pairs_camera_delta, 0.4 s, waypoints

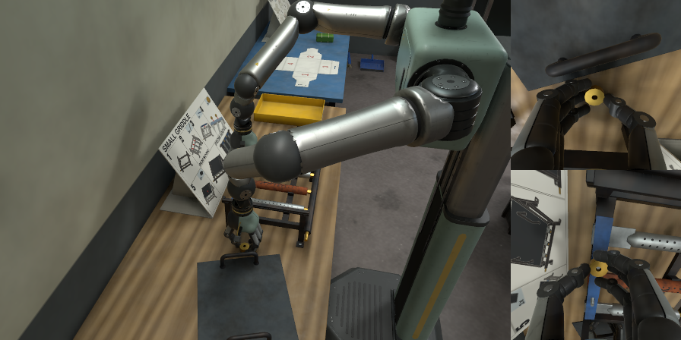R -38 -14 1347, 1 78 62, 100 1 -3, 23, tips 0 -17 144, 23 5 142, 0 24 148, -23 4 142. L -34 229 1185, 1 79 62, -97 -13 19, 24, tips 0 20 145, 23 -15 146, 0 -22 148, -23 -15 146. Base. Camera 933, -1 -79 -62

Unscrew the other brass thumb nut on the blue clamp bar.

R: position x=+4 y=+0 z=-1 rotation rx=-0.6 ry=-40.5 rz=-32.7 grip=-16 thumb thumb_x=+0 thumb_y=+20 thumb_z=-9 index index_x=+0 index_y=-1 index_z=+0 middle middle_x=+0 middle_y=-24 middle_z=-9 ring ring_x=+0 ring_y=+0 ring_z=+0 | L: position x=+0 y=+0 z=-1 rotation rx=-0.1 ry=-0.4 rz=-0.2 grip=-15 thumb thumb_x=+0 thumb_y=-7 thumb_z=-2 index index_x=+0 index_y=+0 index_z=+0 middle middle_x=+0 middle_y=+13 middle_z=-4 ring ring_x=+0 ring_y=+0 ring_z=+0 | base forward=+0 left=+0 turn_left=+0.0
